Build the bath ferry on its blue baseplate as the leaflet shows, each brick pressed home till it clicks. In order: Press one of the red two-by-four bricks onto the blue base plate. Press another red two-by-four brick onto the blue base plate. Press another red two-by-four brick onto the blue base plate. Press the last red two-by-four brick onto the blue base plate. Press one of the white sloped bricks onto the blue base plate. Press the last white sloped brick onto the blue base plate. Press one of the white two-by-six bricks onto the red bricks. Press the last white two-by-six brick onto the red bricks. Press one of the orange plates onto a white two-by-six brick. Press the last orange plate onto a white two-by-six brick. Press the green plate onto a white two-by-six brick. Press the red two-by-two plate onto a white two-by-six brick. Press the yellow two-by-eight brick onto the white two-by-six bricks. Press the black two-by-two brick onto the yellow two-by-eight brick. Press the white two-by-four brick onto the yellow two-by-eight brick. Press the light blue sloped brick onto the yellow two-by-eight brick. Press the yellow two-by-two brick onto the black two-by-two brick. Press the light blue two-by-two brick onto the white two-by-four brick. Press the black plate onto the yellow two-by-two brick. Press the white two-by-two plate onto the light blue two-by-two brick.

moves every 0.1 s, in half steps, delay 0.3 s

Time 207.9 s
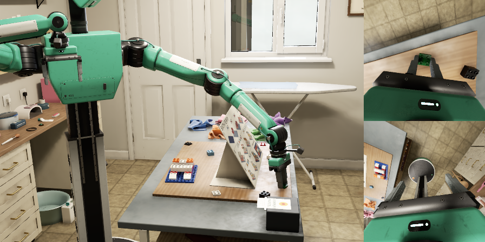C515 R389563635500600501408500462110e301520608 L600683658514599490439500421031e534581720

L490466497
L479468490
L460464477
L439454463
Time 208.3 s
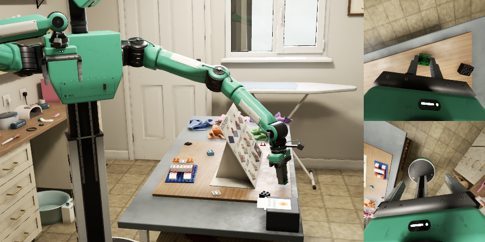C515 R389563635500600501408500462110e301520608 L600677658514599490439500421031e536577723

L417440451
L403432446
L397430445e505454493
L395434447
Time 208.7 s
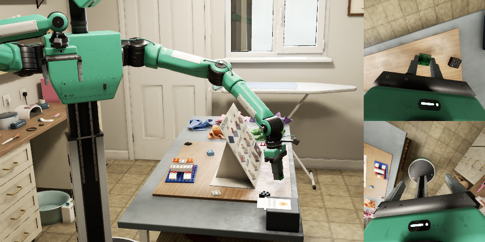C515 R389563635500600501408500462110e301520608 L593670653514599490439500421031e539571727

L393434449
L389436454
L386440460500494500500
L381446468500486500500
